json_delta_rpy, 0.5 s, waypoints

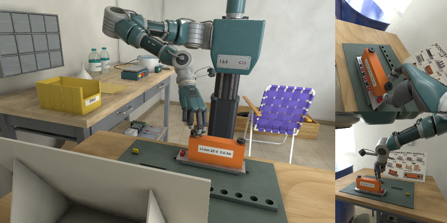R 431 -72 942, 0 -2 -100, 82 57 -1, 41, tips 15 19 125, 24 75 125, 6 75 125, -10 41 62, -22 40 56. Base. Camera 1101 28 1250, -90 -26 -35, -29 96 4

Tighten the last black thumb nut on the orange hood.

{"arm": {"position": {"x": 1.1, "y": 0.6, "z": 1.2}, "rotation": {"roll": 0.5, "pitch": 0.3, "yaw": 33.3}, "thumb": {"thumb_x": 0.3, "thumb_y": 0.2, "thumb_z": 0.0}, "index": {"index_x": -0.1, "index_y": -0.1, "index_z": 0.0}, "middle": {"middle_x": 0.0, "middle_y": 0.2, "middle_z": 0.0}, "ring": {"ring_x": 0.0, "ring_y": 0.2, "ring_z": 4.0}, "little": {"little_x": 0.0, "little_y": 0.0, "little_z": 2.0}}, "base": {"forward": 0.0, "left": 0.1, "turn_left": 0.0}}
